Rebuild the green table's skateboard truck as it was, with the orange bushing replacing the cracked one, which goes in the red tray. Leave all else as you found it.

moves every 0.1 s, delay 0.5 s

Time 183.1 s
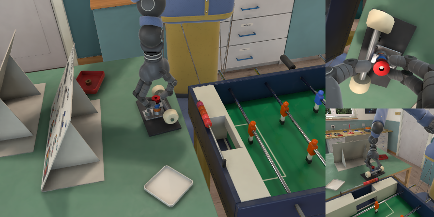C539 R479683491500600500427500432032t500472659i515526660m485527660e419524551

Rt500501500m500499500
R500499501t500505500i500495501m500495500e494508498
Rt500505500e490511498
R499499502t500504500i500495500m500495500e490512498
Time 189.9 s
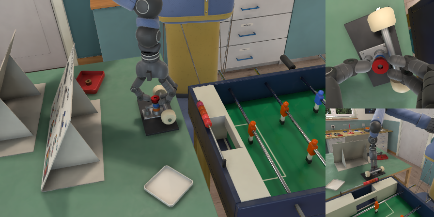C539 R477684491500600500600500500032t500472658i515526660m485526661e396553548

R501499500499452500500e509489500
R502498500499452500500
R503498501500451500500e511487500
R502498501500451501500
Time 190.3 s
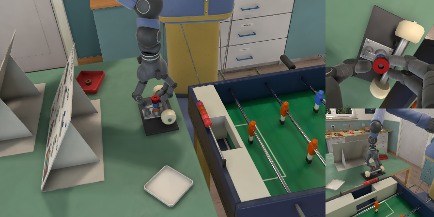C539 R478684491500600500575500567032t500472658i515526660m485526661e399547548

R502498501499450501500
R502498501499449500500e511488500
R502499501500449500500
R502499502500450500500e513487500
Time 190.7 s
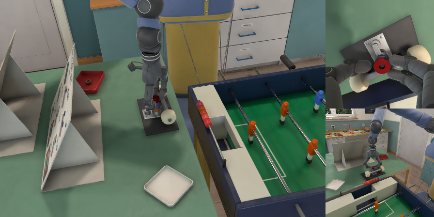C539 R478684490500600500511500599032t500472658i515527660m485526661e403541549

R502498502500449500500
R502498502499450500500
R501499502499450500500m500500499e515488501
R500499502500450501500
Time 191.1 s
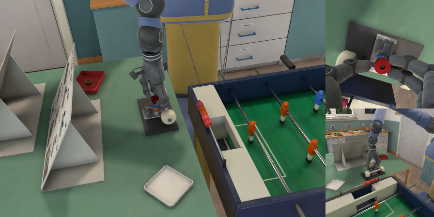C539 R478684490500600500440500580032t500472658i515527660m485526661e409535549

R501498502500449501500
R501498502500450500500
R500499502500451500500e504498499
R500498501499458500500e492508498
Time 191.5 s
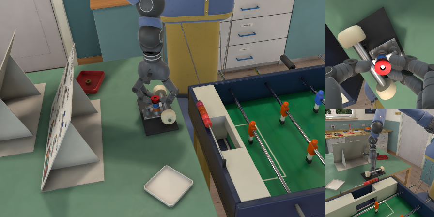C539 R479684491500600500401500517032t500472658i515527660m485527661e414528550

R500498501499468500500e483516497
R500499501500481500500e486515497
R501499501500492500500
hold
